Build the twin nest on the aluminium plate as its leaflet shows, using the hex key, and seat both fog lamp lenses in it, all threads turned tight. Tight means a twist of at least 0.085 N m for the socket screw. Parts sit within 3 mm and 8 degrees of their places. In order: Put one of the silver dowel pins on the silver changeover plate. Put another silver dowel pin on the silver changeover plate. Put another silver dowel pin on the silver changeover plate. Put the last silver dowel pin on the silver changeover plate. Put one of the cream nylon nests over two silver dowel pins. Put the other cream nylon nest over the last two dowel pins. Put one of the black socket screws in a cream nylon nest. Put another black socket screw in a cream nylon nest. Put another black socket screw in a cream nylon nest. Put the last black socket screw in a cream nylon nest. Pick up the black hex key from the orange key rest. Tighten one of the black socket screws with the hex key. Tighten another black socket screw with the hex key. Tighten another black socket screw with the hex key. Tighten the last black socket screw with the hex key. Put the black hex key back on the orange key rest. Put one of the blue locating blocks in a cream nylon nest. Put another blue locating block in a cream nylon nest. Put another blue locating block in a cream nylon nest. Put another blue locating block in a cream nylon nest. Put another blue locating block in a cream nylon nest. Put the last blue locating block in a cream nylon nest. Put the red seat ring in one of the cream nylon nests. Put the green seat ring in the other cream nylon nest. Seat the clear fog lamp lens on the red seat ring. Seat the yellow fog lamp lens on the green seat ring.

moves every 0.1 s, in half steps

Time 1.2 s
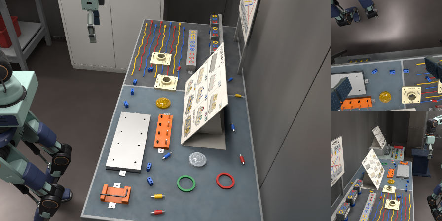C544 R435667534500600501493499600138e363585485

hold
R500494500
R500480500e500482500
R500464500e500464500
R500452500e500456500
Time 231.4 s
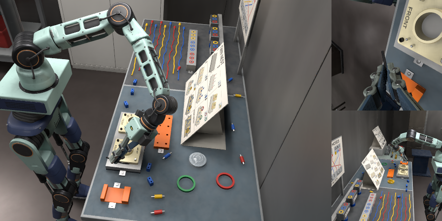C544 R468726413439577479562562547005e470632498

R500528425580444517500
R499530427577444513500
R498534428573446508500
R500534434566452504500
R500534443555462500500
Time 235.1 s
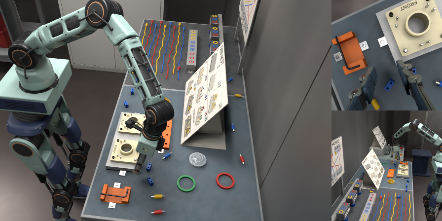C544 R492728414482598502523502597043e459610469

R542532555496508466500
R527538533498504478500
R512534516500502491500e505508503
R503522506
R502510501
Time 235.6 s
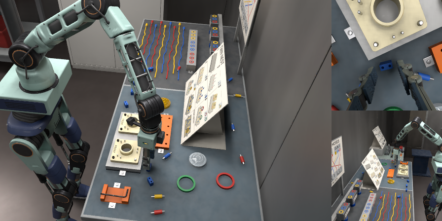C544 R498736423499600500527500596043e458607472

hold
hold
hold
R498508499
R499518497500502500500
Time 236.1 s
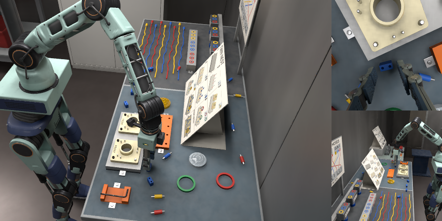C544 R498738423499600500527500596043e458608472

R499524497
R501526498
R500522500
R500514500
R500506500
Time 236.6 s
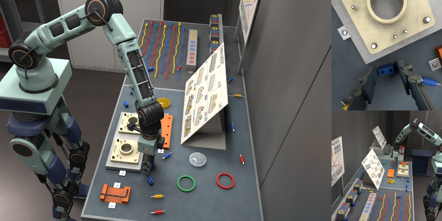C544 R498743423499600500528500596043e460611470

hold
hold
R500500500500500500468
hold
hold
hold
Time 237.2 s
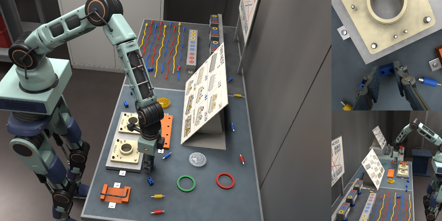C544 R499743422500600500528500596028e460611470

hold
hold
hold
hold
R500486500
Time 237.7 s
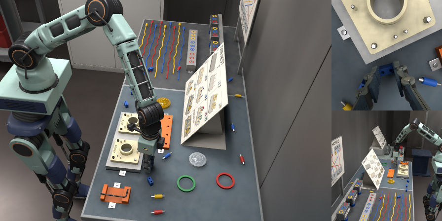C544 R498743422499600500528500596027e460611470

R497468501
R492442507500496500500
R484426516500490500500
R467430534500484500500
R451448551500480500500
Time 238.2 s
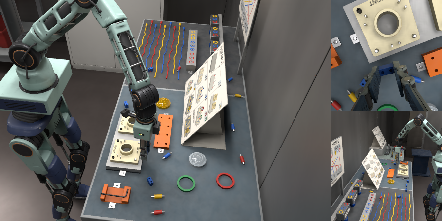C544 R493727428501600500519500598027e452599475

R449478552500482500500
R456506542501484503500e480478519
R477522526e501500510
R492522510e507506499
R496512503502498501500e505506498
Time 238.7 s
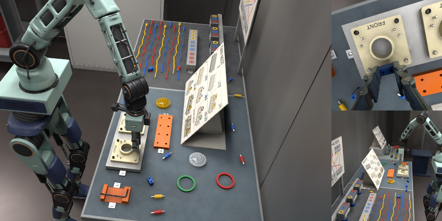C544 R485729436500600500510500599027e447593479

Re503502499
hold
hold
R502502501
R504500500500502500500
R506500501
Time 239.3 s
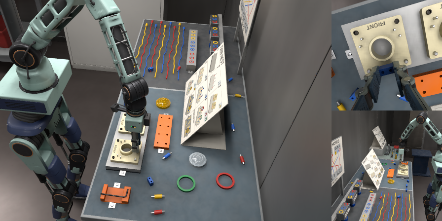C544 R486729436500600500510500600027e447594479

R506502501
hold
R502504501
R500508500
R500512500
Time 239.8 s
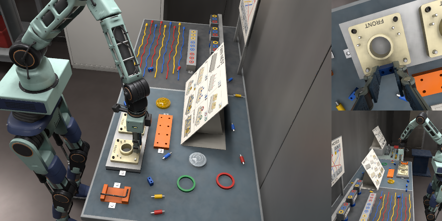C544 R486730436500600500510500599027e448595479

R500516500
R500516500
R500512500
R500508500
hold
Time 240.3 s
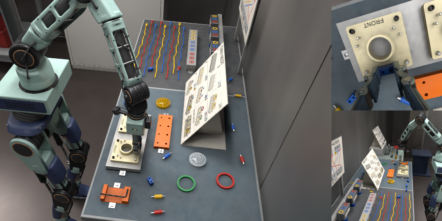C544 R486733436500600500510500599027e449596478

hold
R500504500500500500510
hold
hold
hold
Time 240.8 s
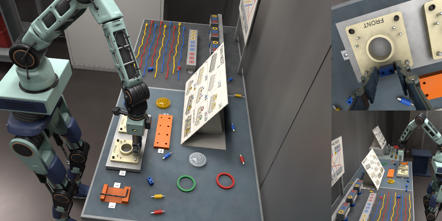C544 R486734436500600500510500599037e450597478

R500490500
R500476500
R497460514500498500500
R490448538500496500500
R484450571499490502506
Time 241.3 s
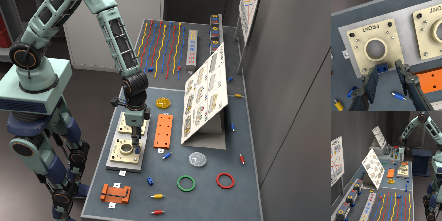C544 R485724441500600500508500600037e444591481

R477466599498484504500
R473482615500480504500
R473494620500476504500
R474502618500474504500
R473508620500474504500e471490553
